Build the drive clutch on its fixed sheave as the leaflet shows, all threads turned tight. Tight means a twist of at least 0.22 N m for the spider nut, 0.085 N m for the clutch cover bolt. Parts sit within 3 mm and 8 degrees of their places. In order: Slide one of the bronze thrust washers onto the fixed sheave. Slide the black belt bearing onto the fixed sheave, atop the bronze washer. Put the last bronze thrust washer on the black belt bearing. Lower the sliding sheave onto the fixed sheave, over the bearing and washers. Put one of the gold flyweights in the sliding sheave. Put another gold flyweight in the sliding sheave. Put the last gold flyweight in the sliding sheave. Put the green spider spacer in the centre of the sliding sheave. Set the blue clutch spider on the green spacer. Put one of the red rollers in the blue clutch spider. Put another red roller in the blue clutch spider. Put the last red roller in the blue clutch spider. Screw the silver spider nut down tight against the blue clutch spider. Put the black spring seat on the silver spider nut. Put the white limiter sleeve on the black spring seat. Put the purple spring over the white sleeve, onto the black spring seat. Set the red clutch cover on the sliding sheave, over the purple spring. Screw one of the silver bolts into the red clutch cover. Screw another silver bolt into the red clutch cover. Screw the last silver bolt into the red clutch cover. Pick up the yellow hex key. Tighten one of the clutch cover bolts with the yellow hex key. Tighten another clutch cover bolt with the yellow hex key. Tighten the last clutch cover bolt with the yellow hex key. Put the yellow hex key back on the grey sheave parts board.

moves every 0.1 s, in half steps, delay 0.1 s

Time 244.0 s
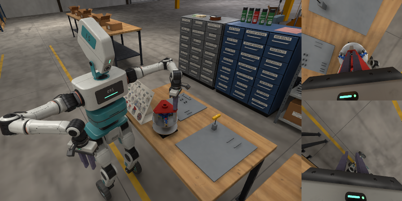C534 R415693392500600500404500526030e340625400 L535693510500600500447500415008e526638584

L502500498498618500500
L502500498498618498500
L500500498498616498500e500498498
L500500498500616500500
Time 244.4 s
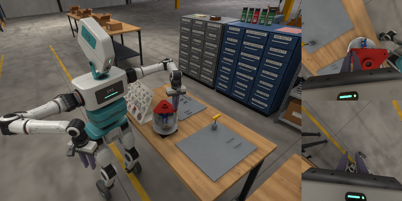C534 R415693392500600500404500526030e340625400 L535693510500600500401500489008e526639583

L500500498500618500500
L500500498498618500500
L500500498498618500500e498500504
L500500500500618498500
